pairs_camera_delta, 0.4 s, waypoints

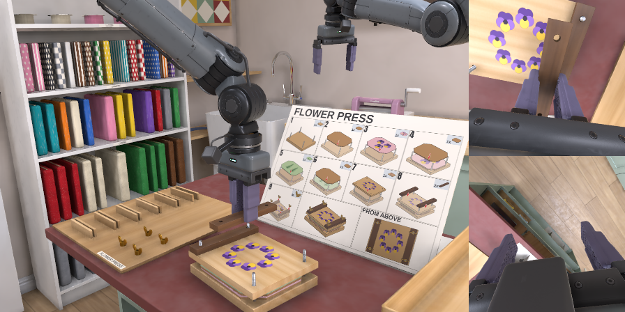R 294 -262 1267, 3 91 41, 97 -13 21, 94. L 20 107 816, 2 97 25, -64 -18 74, 25. Base. Camera 1286, -4 -97 -26

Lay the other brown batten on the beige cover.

R: position x=+0 y=+0 z=+0 rotation rx=+0.0 ry=+0.0 rz=+0.0 | L: position x=+41 y=+20 z=-79 rotation rx=+0.6 ry=+1.4 rz=+0.1 grip=-25 | base forward=+0 left=+0 turn_left=+0.0
